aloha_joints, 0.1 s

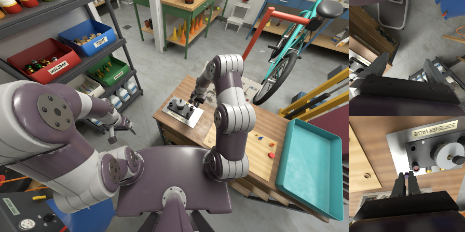R joints -2 42 18 91 0 29 37, 483 -175 142, -1 0 -100, 57 82 -1, 13. L joints 19 -18 30 138 0 30 -19, 236 248 280, 0 0 -100, 0 100 0, 94. Torso joints 848. Base. Camera 7 -1 855, 48 -1 -88, -3 -100 0
[0.325, -0.318, 0.525, 2.404, 0.000, 0.531, -0.325, 1.00, -0.033, 0.741, 0.313, 1.585, -0.007, 0.509, 0.645, 0.14, 0.848, 0.000, 0.000, 0.000]

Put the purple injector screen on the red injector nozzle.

[0.326, -0.319, 0.524, 2.405, 0.001, 0.531, -0.328, 1.00, -0.074, 0.811, 0.287, 1.499, 0.007, 0.543, 0.673, 0.11, 0.848, 0.000, 0.000, 0.000]
